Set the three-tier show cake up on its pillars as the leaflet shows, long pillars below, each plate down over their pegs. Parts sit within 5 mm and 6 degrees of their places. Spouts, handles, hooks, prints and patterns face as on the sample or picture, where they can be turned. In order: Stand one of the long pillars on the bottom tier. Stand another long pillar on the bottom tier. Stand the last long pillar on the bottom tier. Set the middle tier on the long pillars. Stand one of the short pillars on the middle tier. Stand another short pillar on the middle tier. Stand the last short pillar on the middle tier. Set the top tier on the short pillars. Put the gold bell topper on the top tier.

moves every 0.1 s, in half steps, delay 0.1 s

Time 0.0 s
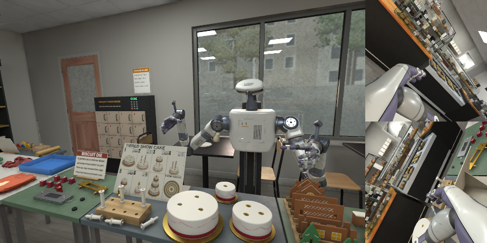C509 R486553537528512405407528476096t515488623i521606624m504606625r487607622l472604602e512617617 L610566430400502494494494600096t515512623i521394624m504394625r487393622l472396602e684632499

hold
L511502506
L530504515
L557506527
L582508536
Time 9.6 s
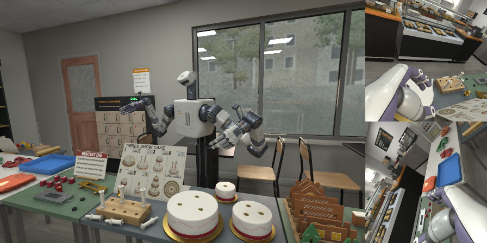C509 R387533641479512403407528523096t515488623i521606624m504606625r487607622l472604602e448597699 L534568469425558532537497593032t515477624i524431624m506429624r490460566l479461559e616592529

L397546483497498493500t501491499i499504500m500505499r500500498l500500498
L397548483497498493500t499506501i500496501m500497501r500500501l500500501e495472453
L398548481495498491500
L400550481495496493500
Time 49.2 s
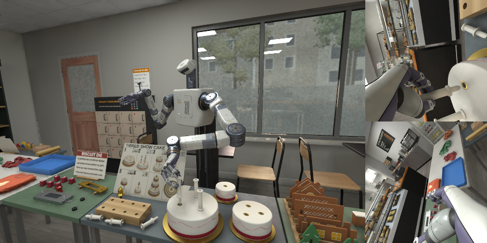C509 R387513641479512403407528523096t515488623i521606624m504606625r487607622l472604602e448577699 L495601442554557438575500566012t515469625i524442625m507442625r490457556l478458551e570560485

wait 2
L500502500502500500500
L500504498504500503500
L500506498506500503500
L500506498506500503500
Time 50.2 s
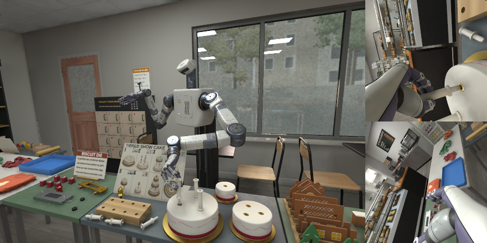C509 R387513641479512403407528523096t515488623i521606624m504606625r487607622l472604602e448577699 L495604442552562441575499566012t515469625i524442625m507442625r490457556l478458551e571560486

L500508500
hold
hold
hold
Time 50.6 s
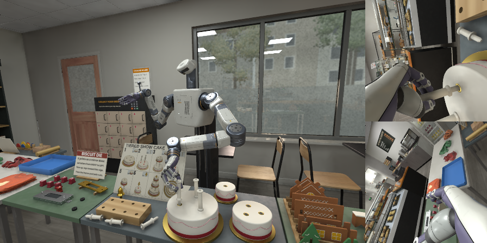C509 R387513641479512403407528523096t515488623i521606624m504606625r487607622l472604602e448577699 L495605442552562441575499566012t515469625i524442625m507442625r490457556l478458551e570560485

L500508500
L500518500
L500524500
L500530500t503488497i499505499m499505498
L502530500t504487496i499505498m499506497
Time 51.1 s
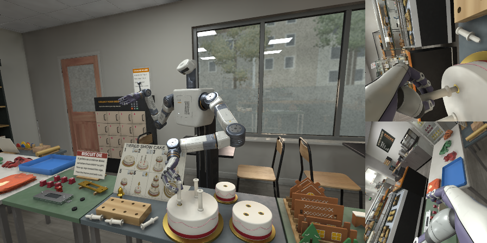C509 R387513641479511403407528523096t515488623i521606624m504606625r487607622l472604602e448577699 L495607442552562441575499566012t513469625i524443625m506442625r490457556l478458551e570561486

L502528498t504485496i499506498m500507497
L502524498m500507497
L502522500
L502516500t505486496
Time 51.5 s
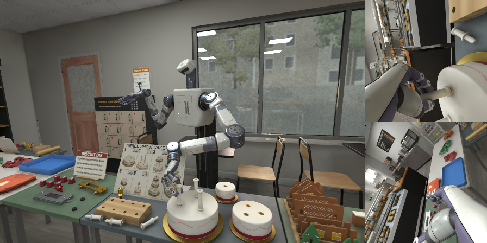C509 R387513641479512403407528523096t515488623i521606624m504606625r487607622l472604602e448577699 L495611442552562441575499566011t513469624i524443625m506442625r490457556l478458551e569563487

hold
L500502500
L500496500
L500496500
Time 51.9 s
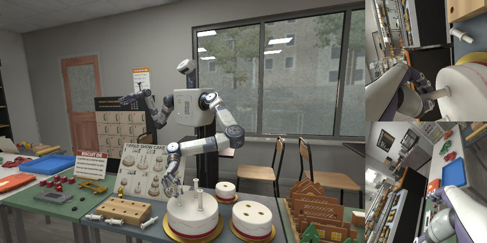C509 R387513641479512403407528523096t515488623i521606624m504606625r487607622l472604602e448577699 L495612442552562441575499566011t514469624i524443625m506442625r490457556l478458551e570562487

Lt504488496i499505498m500506497
Lt503490497i499504498m500504498
hold
Lt502492498i499503499
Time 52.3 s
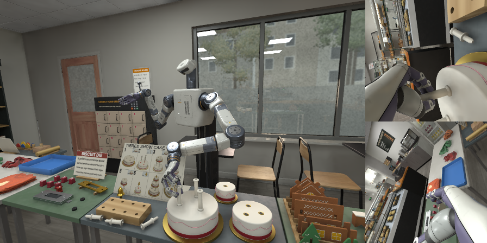C509 R387513641479512403407528523096t515488623i521606624m504606625r487607622l472604602e448577699 L495611442552562441576498566012t516469624i524442625m507442625r490457556l478458551e570562487

Lt500497500i500501500m500501500
Lt500501500i500499500m500499500
L500498500t500503500i500497500m500497500
Lt500505500i500495500m500495500
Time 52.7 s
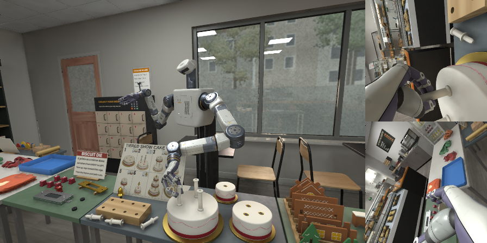C509 R387513641479512403407528523096t515488623i521606624m504606625r487607622l472604602e448577699 L495611442552562441575498566016t515471625i524441625m507440625r490457556l478458551e570562487

Lt500507499i500491500m500491500r500502504l500500503
Lt500503500r500501504l500501503
Lr500502507l501502506
Lr500501505l500501504
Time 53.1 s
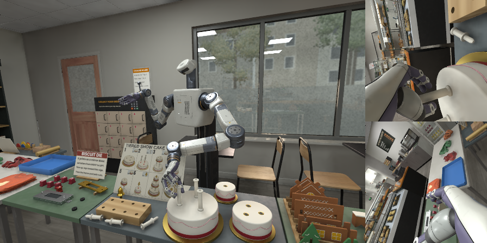C509 R387513641479512403407528523096t515488623i521606624m504606625r487607622l472604602e448577699 L495611442552562441575499566029t515476624i524432625m507432625r490459560l478460555e570562487

Lr500500504
Lr500500502l500500502
Lr500500502
hold
L498498502r500500501l501500501
L490490511
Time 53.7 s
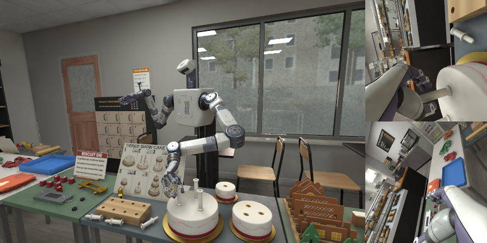C509 R387513641479512403407528523096t515488623i521606624m504606625r487607622l472604602e448577699 L495611442552562441575498566029t515476625i524432625m507431625r490460565l478460558e570562487

L481476521
L471458530l500501501
L469444534
L478430525
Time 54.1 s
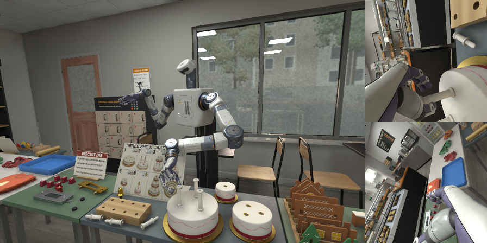C509 R387513641479512403407528523096t515488623i521606624m504606625r487607622l472604602e448577699 L491605447552562441576499565029t515476625i524432625m507431625r490460566l479461560e566562486

L490422511e490474484
L498432502e496472485
L500456498
L500478498
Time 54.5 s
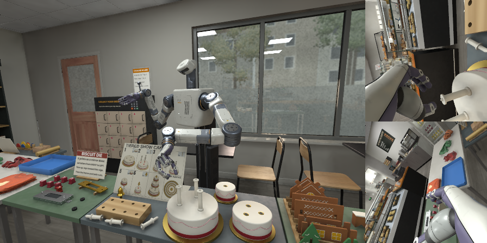C509 R387513641479512403407528523096t515488623i521606624m504606625r487607622l472604602e448577699 L489590449552562441576499565029t515476625i524432625m507431625r490460566l479461560e564558483

hold
hold
L500500500
B499501501
B497506506
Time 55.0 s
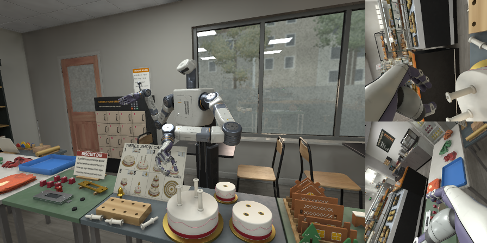C509 R387513641479512403407528523096t515488623i521606624m504606625r487607622l472604602e448577699 L489588449552562441575498566029t515476625i524432625m507431625r490460566l479461560e564557483

B492514516
B486524527
B482535538
B479545547
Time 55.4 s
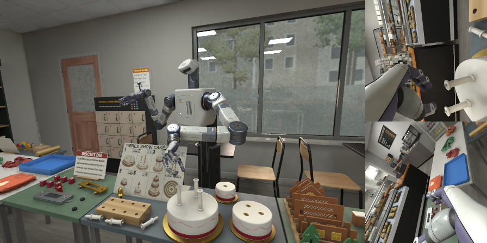C509 R393514631485511402406529518096t515488623i521606624m504606625r487607622l472604602e452577690 L505588445556562444572498570029t515476625i524432625m507431625r490460566l479461560e584558483

B477552554
B477557558
B478561561
B480563563
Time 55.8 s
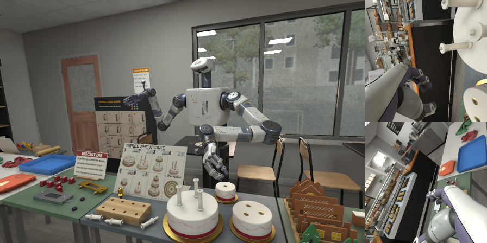C509 R416513597501512401404528502096t515488623i521606624m504606625r487607622l472604602e465577665 L557588433564562454559498581029t515476625i524432625m507431625r490460566l479461560e630557483

B484562561
B488559558
B492553552
B495545545
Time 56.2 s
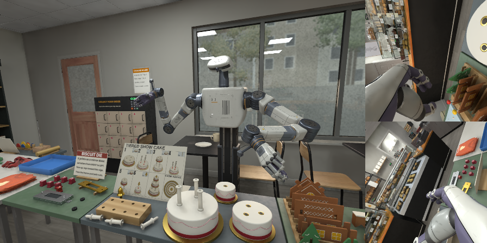C509 R446513563519512403405528485096t515488623i521606624m504606625r487607622l472604602e480577638 L614589426571562466544499590029t515476625i524432625m507431625r490460566l479461560e674557488

B497536535
B499525524
B500513513
hold
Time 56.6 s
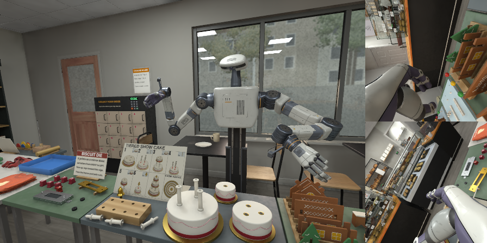C509 R463512545528512405407528476096t515488623i521606624m504606625r487607622l472604602e488577625 L643589425573562473535499594029t515476625i524432625m507431625r490460566l479461560e693557491

hold
hold
hold
hold
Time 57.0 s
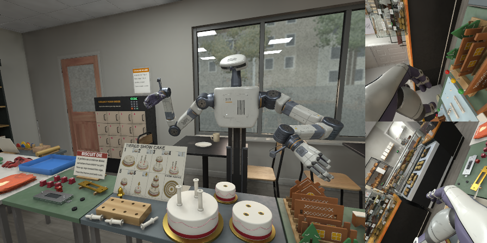C509 R461513545528511405407528476096t515488623i521606624m504606625r487607622l472604602e488577625 L642588425574562473535499594029t515476625i524432625m507431625r490460566l479461560e692558491

hold
hold
hold
hold
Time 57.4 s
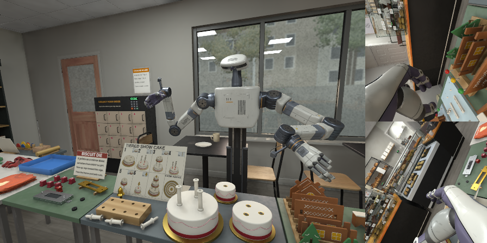C509 R462513544528512405407528476096t515488623i521606624m504606625r487607622l472604602e488577625 L643588425574562474535498594029t515476625i524432625m507431625r490460566l479461560e693558491

hold
L495494495501496506500
L483486489502492512500
L472476482505488521500
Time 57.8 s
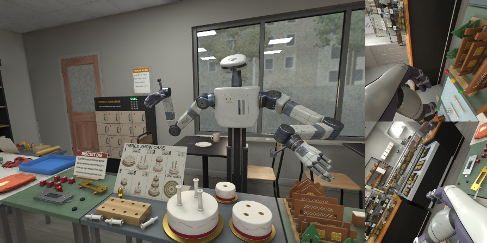C509 R462513545528512405407528476096t515488623i521606624m504606625r487607622l472604602e488577625 L642588424572564475533499594029t515476625i524432625m507431625r490460566l479461560e691558490

L465470477506486529500
L461466476505482533500
L461464476507482533500
L461464474507482533500
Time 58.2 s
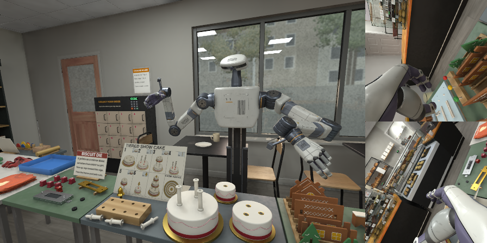C509 R462513545528512405407528476096t515488623i521606624m504606625r487607622l472604602e488577625 L634582420559579486522501598029t515476625i524432625m507431625r490460566l479461560e683558485

L461466474507482533500
L463468478507482533500
L464474483505482533500
L465480489505482533500
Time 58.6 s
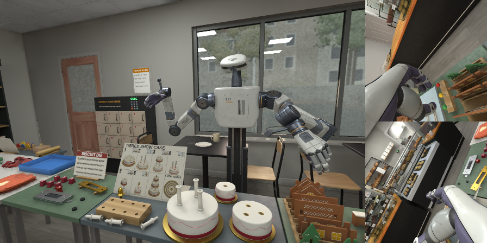C509 R462513544528512405407528476096t515488623i521606624m504606625r487607622l472604602e488577625 L625575416539592498509499600029t515476625i524432625m507431625r490460566l479461560e675557482

L468486495507482533500
L471492504507482533500
L473498508507480533500e490510502
L472502512505482531500
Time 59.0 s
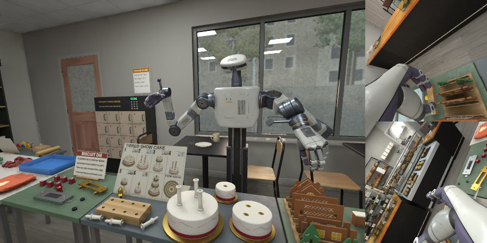C509 R462513545528512405407528476096t515488623i521606624m504606625r487607622l472604602e488577625 L617573416515599507496494600029t515476625i524432625m507431625r490460566l479461560e670559481

L474502514505482531500
L473504516507482533500
L473506516507482533500
L474506514507482533500
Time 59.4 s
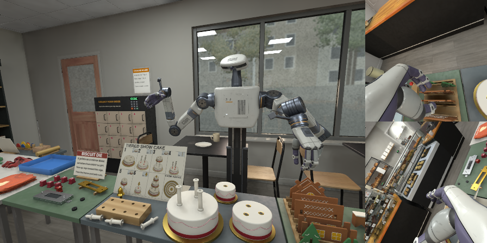C509 R462513545528512405407528476096t515488623i521606624m504606625r487607622l472604602e488577625 L611574419489599512485486598029t515476625i524432625m507431625r490460566l479461560e668564483

L474504514507482533500
L473504516507482533500
L473506516507482533500
L473508518507482533500
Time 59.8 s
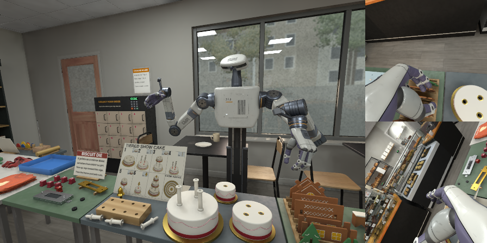C509 R462513545528512405407528476096t515488623i521606624m504606625r487607622l472604602e488577625 L604574422464592514476476594029t515476625i524432625m507431625r490460566l479461560e666571487

L475512521505482533500
L478516525507480533500
L483522530507482533500
L487528536507482533500
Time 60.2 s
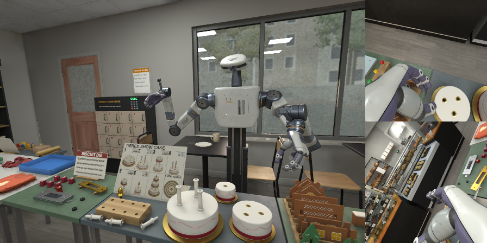C509 R462513545528512405407528476096t515488623i521606624m504606625r487607622l472604602e488577625 L598577427440579512471465589029t515476625i524432625m507431625r490460566l479461560e665580495

L490534543507482533500
L493536546507482533500
L495540548507482533500
L495544550507482531500
